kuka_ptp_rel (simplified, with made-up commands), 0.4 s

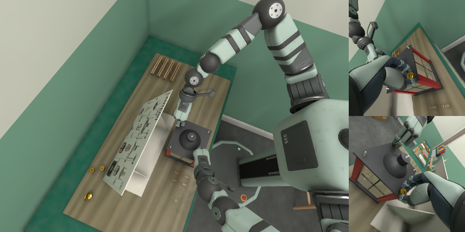R joints 132 35 34 105 13 -25 -81, 495 -124 193, -1 -1 -100, 33 95 -1, 14, tips 11 25 105, 20 51 105, 5 53 105, -9 36 46. L joints 136 20 26 115 -10 -22 -79, 420 35 193, 0 -8 -100, -2 100 -8, 15, tips 14 -25 104, 19 -53 105, 6 -53 105, -8 -34 49. Torso joints 727. Base. Camera 572 147 880, -6 -38 -92, -100 -5 8

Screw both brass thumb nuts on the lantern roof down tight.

R: PTP_REL {A1 4.47, A2 -5.92, A3 3.19, A4 13.14, A5 16.07, A6 29.93, A7 47.74}
R: GRIP(0.5)
R: SET_thumb({thumb_x 1.1, thumb_y 1.0, thumb_z -0.7})
L: PTP_REL {A1 -8.03, A2 -11.11, A3 -0.56, A4 -21.26, A5 -9.59, A6 -35.62, A7 -23.15}
L: GRIP(0.6)
L: SET_thumb({thumb_x -1.4, thumb_y -0.4, thumb_z -0.3})
L: SET_ring({ring_x 0.0, ring_y -0.5, ring_z -1.5})
